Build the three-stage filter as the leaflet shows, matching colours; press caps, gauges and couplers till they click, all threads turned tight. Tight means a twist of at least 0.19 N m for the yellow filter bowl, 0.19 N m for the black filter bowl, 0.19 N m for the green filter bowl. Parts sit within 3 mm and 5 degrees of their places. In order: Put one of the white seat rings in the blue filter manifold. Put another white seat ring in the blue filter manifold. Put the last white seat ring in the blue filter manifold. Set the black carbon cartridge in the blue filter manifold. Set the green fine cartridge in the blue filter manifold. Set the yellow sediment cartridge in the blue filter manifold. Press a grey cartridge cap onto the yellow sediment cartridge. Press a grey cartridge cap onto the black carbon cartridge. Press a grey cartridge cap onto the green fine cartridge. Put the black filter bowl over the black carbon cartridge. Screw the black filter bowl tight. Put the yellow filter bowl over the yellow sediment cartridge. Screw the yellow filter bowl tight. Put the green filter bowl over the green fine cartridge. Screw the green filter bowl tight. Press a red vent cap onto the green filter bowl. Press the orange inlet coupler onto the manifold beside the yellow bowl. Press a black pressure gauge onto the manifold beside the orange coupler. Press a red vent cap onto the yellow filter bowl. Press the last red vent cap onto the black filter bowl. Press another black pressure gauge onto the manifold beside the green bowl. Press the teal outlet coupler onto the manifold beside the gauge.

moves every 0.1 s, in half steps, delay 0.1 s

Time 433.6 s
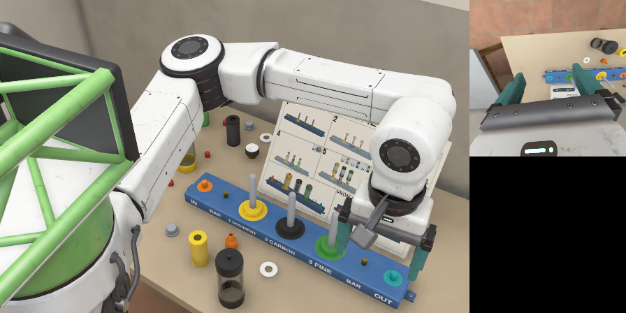C542 R551652358500600500411500546094e486602408

hold
E490505
E465518
E437533
E419542
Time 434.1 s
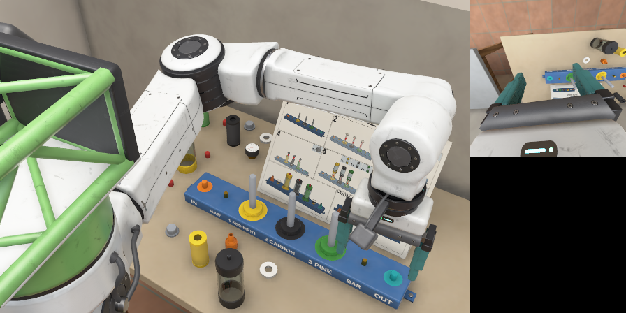C542 R551652358500600500411500546094e486602408

E424540
E449527
hold
hold
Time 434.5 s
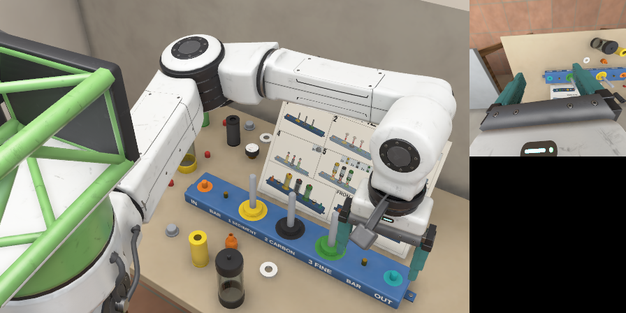C542 R551652358500600500411500546094e486602408

hold
hold
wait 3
R500510500e500510500
R500526500e500526500
